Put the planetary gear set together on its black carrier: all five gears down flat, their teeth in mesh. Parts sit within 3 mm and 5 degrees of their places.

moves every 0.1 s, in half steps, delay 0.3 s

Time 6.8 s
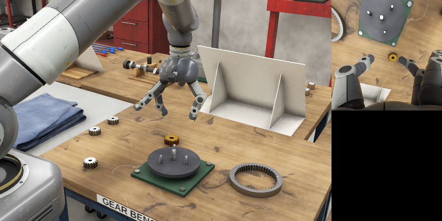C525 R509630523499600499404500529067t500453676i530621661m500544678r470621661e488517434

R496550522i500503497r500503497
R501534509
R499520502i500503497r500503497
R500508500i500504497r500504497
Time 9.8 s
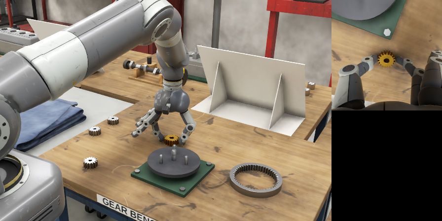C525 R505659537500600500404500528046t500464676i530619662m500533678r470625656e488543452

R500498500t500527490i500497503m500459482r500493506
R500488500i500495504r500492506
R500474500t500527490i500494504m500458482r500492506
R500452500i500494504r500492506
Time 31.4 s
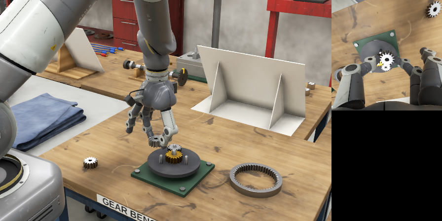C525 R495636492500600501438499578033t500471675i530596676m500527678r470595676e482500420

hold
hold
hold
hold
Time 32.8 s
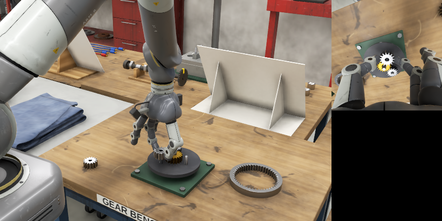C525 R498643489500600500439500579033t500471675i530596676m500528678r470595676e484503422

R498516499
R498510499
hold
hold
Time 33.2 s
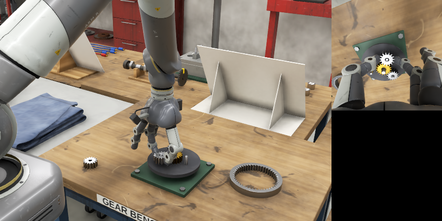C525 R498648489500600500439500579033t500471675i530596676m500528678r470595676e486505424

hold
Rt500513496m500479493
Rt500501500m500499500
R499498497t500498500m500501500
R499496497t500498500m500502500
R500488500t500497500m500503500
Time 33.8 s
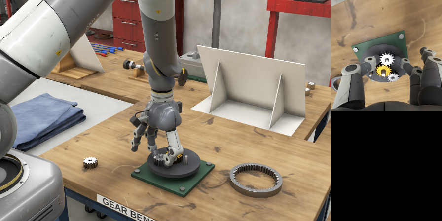C525 R498649489500600500439500579034t500471675i530596676m500528678r470595676e486506424

R500476500t500492500i500508496m500507500r500509496
R495458502t500490500i500517490m500509500r500519490
R483446505500504500500t500492500i500517490m500506500r500520489
R454450509500512500500t500496500i500516489r500516489
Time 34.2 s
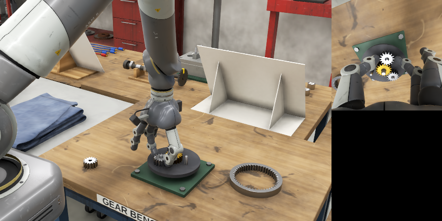C525 R498647489500600500439500579041t500467676i530596676m500532678r470595676e486505424

R426462516500518500500i500514490r500511491
R409478522499522502500i500511491r500505496e458478515
R403490522499524502500r500508493e460486522
R403498522500526500500r500510492e458488527
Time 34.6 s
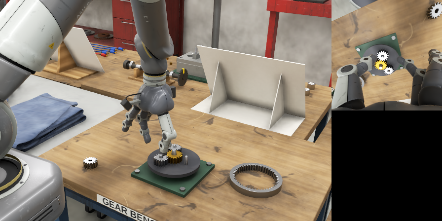C525 R491637490500600501444500583055t500459676i530615665m500538678r470616664e480499421

R401502521500526500500r500505496
R401510521499524502500i500501499r500504496
R406520519499524502500
R417534518500522500500
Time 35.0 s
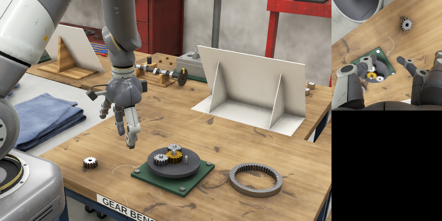C525 R469635495500600500461500592055t500459676i530624657m500538678r470622659e470495425

R430546517500518500500
R453552511500512500500
R477546504
R491532501
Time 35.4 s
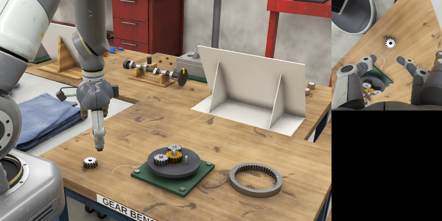C525 R449641500500600500477500597055t500459676i530625657m500538678r470624657e461496435

R498518499
R500508500502500501500
hold
R500502500
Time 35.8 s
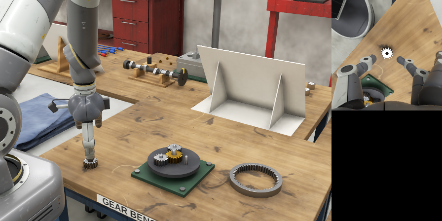C525 R445649501500600499481501598056t500459676i530625657m500538678r470625657e458501443

hold
hold
hold
R501506498500498500500
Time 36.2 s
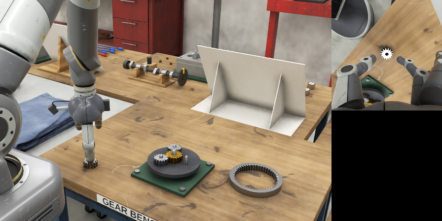C525 R444650501500600500481500598056t500459676i530625657m500538678r470625657e458502444

R503516499
R502530501500496500500
R500538500500494500500
R500532500
R500522500
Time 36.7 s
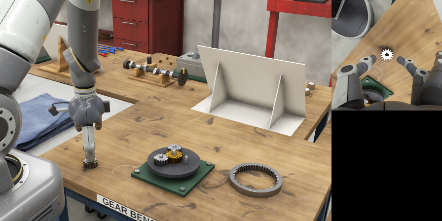C525 R445652501500600500480500598056t500459676i530625657m500539678r470625657e459503445

R501510498
hold
R500500500
hold
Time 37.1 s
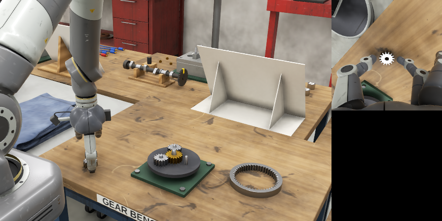C525 R445659501500600500478500597056t500459676i530625657m500539678r470625657e459507449

Rt500504500m500496500
Rt500512500m500488500
Rm500488500
Rt500512500m500488500
Rt500512500m500496500
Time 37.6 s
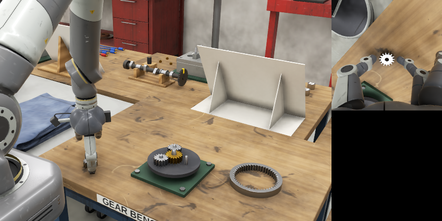C525 R445659501500600500478500597055t500459676i530625657m500538678r470625657e459507449

Rt500508497i500497503m500485495r500497503
Rt500516494i500494506m500470488r500493506
Rt500524489i500493506m500457479r500493506
R500498500i500492506m500460481r500492506
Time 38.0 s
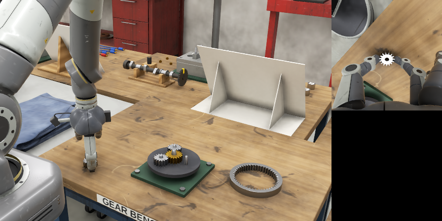C525 R445659501500600500478500597036t500470676i530625657m500529679r470625657e459507449

R500488500t500526490i500492506m500459482r500492506
R500476500i500492506m500459481r500492506
R500458500i500492505r500492505
R503438499i500492505r500492505
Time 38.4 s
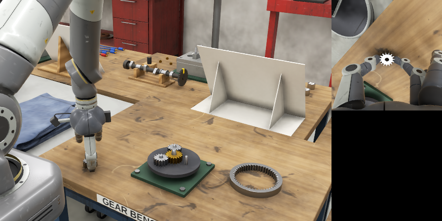C525 R445659501500600500478500597033t500471675i530617663m500528678r470618663e459507449

R514424497500506500500i500492505r500492505
R532418495500516500500i500492505r500492505e511458442
R557432489499524502500i500492504r500492504e518468445
R578454484499530502500e519478454
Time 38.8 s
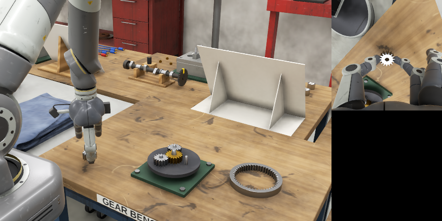C525 R445653501500600500478500597033t500471675i530609669m500528678r470609669e458502444

R591474484498534499500e523490466
R594488483498536499500i500496501m500460482r500496502e526498475
R596496482500536500500
R596498482500534500500
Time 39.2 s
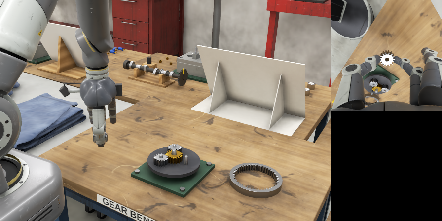C525 R456636498500600501494499600033t500471675i530598675m500528678r470598675e461494432

R596498482500534500500
R594500481500534500500
R596502482500534500500
R594502481500532500500
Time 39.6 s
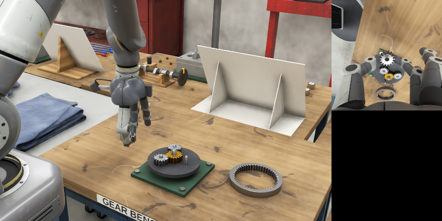C525 R478634494500600500521500598033t500471675i530594676m500528678r470595676e467494427

R592504482501528498500
R585508484499522497500
R569510487501514498500
R550514491
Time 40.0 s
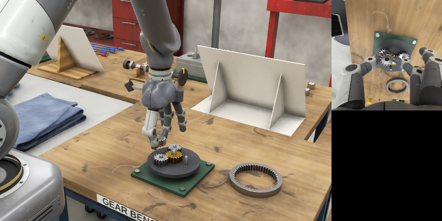C525 R496635491500600500543500590033t500471675i530594676m500528678r470594677e474497424

R530512494
R514510497
hold
R500502500
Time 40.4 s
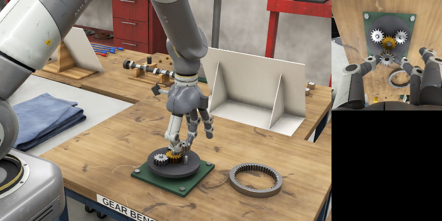C525 R514637488500600500556500583033t500471675i530594676m500528678r470594677e480501424

hold
hold
hold
R500506500
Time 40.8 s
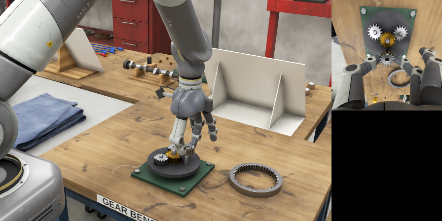C525 R516639487500600500556499583033t500471675i530594676m500528678r470594677e481502424

R497512501
R497514501
R500512500
R501510498
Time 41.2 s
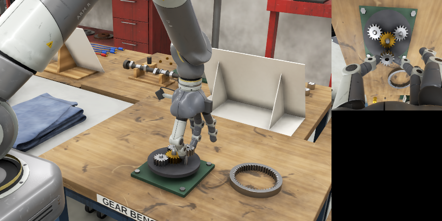C525 R516640487500600501555499583033t500471675i530594676m500528678r470594677e481502424

R500512500
R500514500
R500516500
R500518500
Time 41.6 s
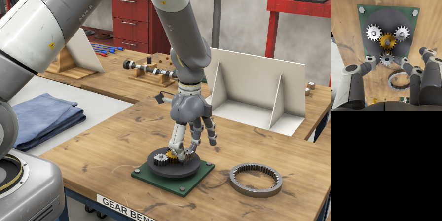C525 R516643487500600500556499583033t500471675i530594676m500528678r470594677e482504426

R500520500
R500514500
R500508500
R500504500
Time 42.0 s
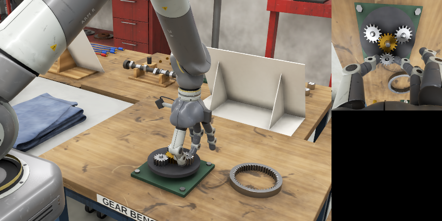C525 R516647487500600500556500583033t500471675i530594676m500528678r470594677e483506427

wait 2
R500502500t500515495m500464486
Rt500502503i500499501m500490499r500499500
Rt500471509i500498502m500521507r500498501
Rt500445503i500497502m500551504r500497501
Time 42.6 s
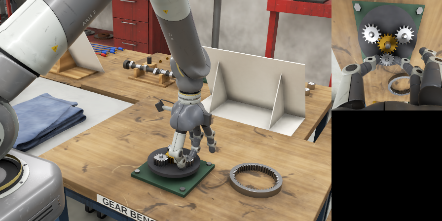C525 R516649487500600500555499583033t500471675i530594676m500528678r470594677e484507428

R499508497499500502500t500445500i500497502m500559499r500497501
Rm500535497
Rt500474492m500523493
Rt500487495i500499500m500510496
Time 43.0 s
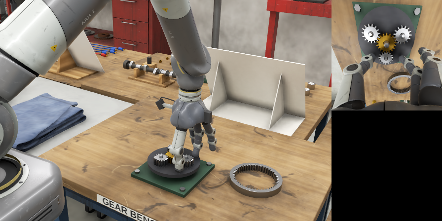C525 R516647488500600500556500583090t500443684i530592678m500556685r470592677e484507428

R498496499t500492497m500508497
R500492500
R500482500e498490489
R504464499e495482483
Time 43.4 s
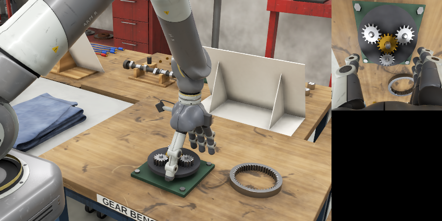C525 R516649487500600500555500583152t500410677i530590678m500588678r470590678e485508428

R511446498e489476477
R536444496e496482475
R569456491e515500478
R596472488e531518484
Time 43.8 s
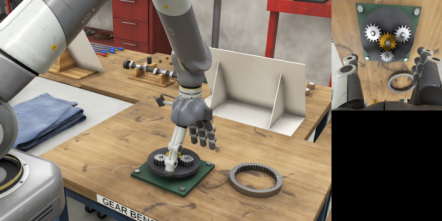C525 R516645487500600500555500583152t500407676i530590678m500590678r470590678e484505426

R607488488e540532489
R607498488e545542493
R607508488e546550498
R600524488e546556502
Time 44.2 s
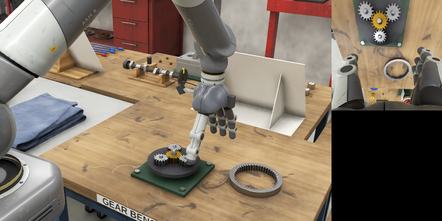C525 R533635485500600500555500583152t500407676i530590678m500591678r470590678e486505421

R591542489e545564506
R571552492e538562507
R543556494e528550506
R520546499e515532506
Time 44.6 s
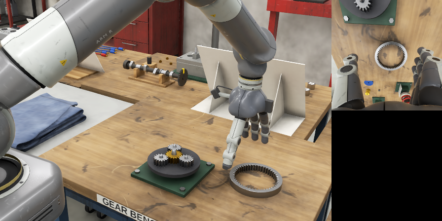C525 R555638483499600500555501583152t500407676i530590678m500591678r470590678e497516421

R506530500e508518503
R500514500
R498506499
hold
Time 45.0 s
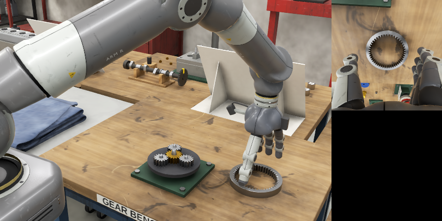C525 R564649482499600500555501583152t500407676i530590678m500591678r470590678e504528423

hold
hold
R500500500
hold
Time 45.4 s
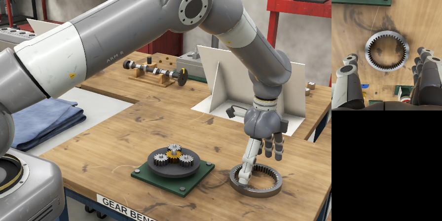C525 R564650481500600500556500583152t500407676i530590678m500591678r470590678e504529423

hold
R500508500
R500516500
R500528500
R501538498
R499534497
R500522500
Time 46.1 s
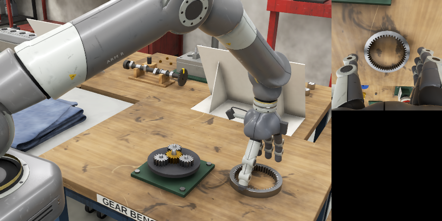C525 R564652482500600500555500583152t500407676i530590678m500591678r470590678e504530423

R500510500
R500504500
hold
hold
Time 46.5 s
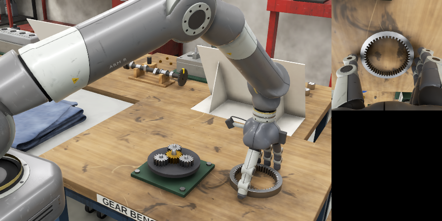C525 R564659481499600500555500583152t500407676i530590678m500591678r470590678e506534424

R500498500t500504500i500496500m500495500r500496500
Rt500512500i500488500m500487500r500488500
Rr500488500
Rt500510499i500490499m500489499r500489499
Rt500499500i500490500m500502501r500490500
Rt500506503i500498501m500493503r500497501
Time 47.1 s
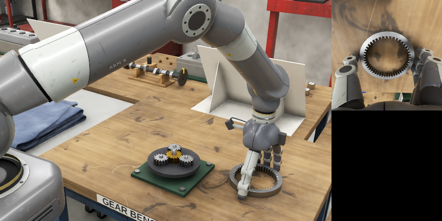C525 R564659481500600500555500583152t500410676i530588679m500587678r470588678e506534424

Rt500519506i500494503m500486504r500494503
Rt500531506i500490503m500481503r500489503
R500498500i500488503m500483503r500488503
R500488500t500530504i500486502m500480503r500486502
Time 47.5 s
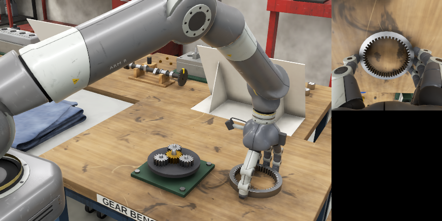C525 R564660482500600500555500583144t500415676i530576678m500583677r470575678e506534424

R500474500
R502446501501500498500
R496424501
R479406505
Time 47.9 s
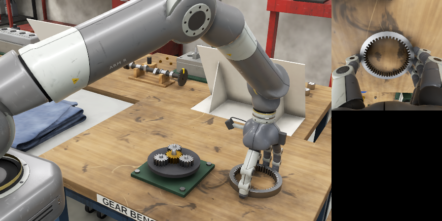C525 R564659481499600500555501583140t500418678i530576679m500581678r470576679e506534424

R456406509500502500500
R428428516
R406454519499504502500
R396476522e457450501
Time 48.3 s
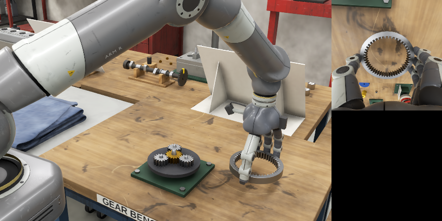C525 R562645482500600500556500583139t500418678i530576679m500581678r470576679e502524422

R394488521498502499500e460458505
R392494520500502500500e458464510
R392496522499504502500
R396500522
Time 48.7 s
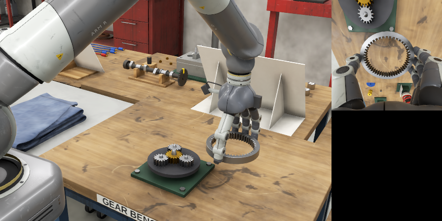C525 R544635486500600501558499582139t500418678i530576679m500581678r470576679e492510422

R403504520
R422510514
R441516510
R468514505
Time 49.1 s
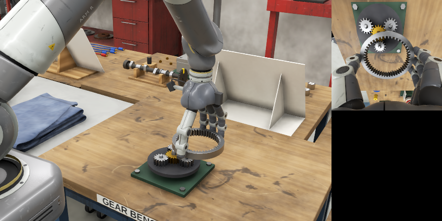C525 R523635490501600500559500580139t500418678i530576679m500581678r470576679e482503425

R487508502
R498502499
R498498499502502501500
hold
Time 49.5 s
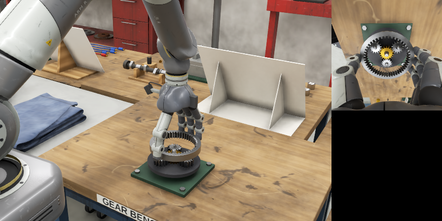C525 R507639493500600500559500580139t500418678i530576679m500581678r470576679e477502428

R498496499500500500500
hold
R501494498
R501494498
